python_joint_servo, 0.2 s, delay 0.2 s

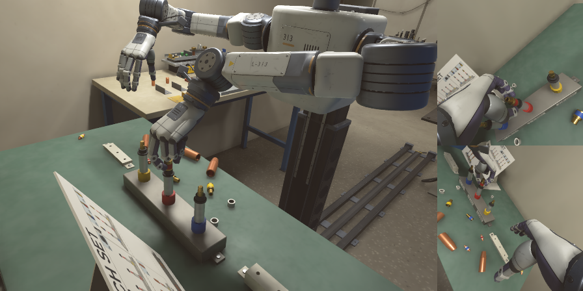R joints 71 82 -59 124 87 -65 12, 465 -302 231, 0 0 -100, 86 50 0, 96, tips 15 -12 123, 21 106 124, 4 106 125, -13 107 122, -28 104 102. L joints 96 23 -102 102 57 -72 85, 576 11 151, -1 -1 -100, -100 5 1, 21, tips 15 -29 124, 24 -64 125, 6 -64 126, -10 -40 66, -21 -39 60. Torso joints 692. Base. Camera 879 488 502, -60 -64 -48, -75 66 7
right.servo_j([1.234, 1.431, -1.026, 2.156, 1.524, -1.139, 0.208])
right.gripper.move(0.096)
right.move_thumb(0.015, -0.012, 0.123)
right.move_index(0.021, 0.106, 0.124)
right.move_middle(0.004, 0.106, 0.125)
right.move_ring(-0.013, 0.107, 0.122)
right.move_little(-0.028, 0.104, 0.102)
left.servo_j([1.682, 0.394, -1.779, 1.776, 0.992, -1.264, 1.476])
left.gripper.move(0.021)
left.move_thumb(0.015, -0.029, 0.124)
left.move_index(0.024, -0.064, 0.125)
left.move_middle(0.006, -0.064, 0.126)
left.move_ring(-0.010, -0.040, 0.066)
left.move_little(-0.021, -0.039, 0.060)
torso.move(0.692)
base.move(0.000, 0.000, 0.000)

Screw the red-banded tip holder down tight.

right.servo_j([1.233, 1.431, -1.027, 2.156, 1.523, -1.138, 0.208])
left.servo_j([1.645, 0.118, -1.740, 1.480, 1.143, -1.804, 2.181])
left.gripper.move(0.020)
left.move_middle(0.006, -0.064, 0.125)
left.move_ring(-0.010, -0.040, 0.065)
